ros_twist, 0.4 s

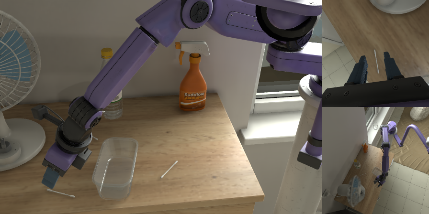R 411 539 63, 44 17 -88, 36 -93 0, 40. Camera -112 820 624, 51 -64 -57, -78 -62 0

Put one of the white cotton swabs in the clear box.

twist: {linear: {x: -0.001, y: 0.005, z: -0.071}, angular: {x: 0.00, y: 0.00, z: 0.00}}
gripper: {position: 0.025}
